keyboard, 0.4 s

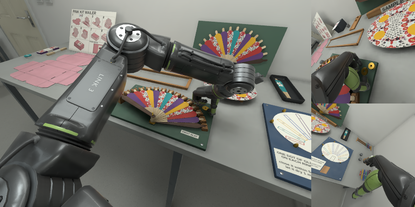R 556 90 34, 0 100 0, 58 0 82, 96, tips 15 -12 123, 21 106 124, 4 106 125, -13 107 122, -28 104 102. L 196 381 424, 0 100 -1, 34 0 -94, 22, tips 16 -21 106, 17 -72 108, 6 -43 74, -9 -40 66, -22 -39 59. Base. Head 35 40. Camera 1251, 0 64 77, 100 0 0

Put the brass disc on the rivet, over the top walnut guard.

L> f3 x7 thumb 1 -5 0 index 1 5 0
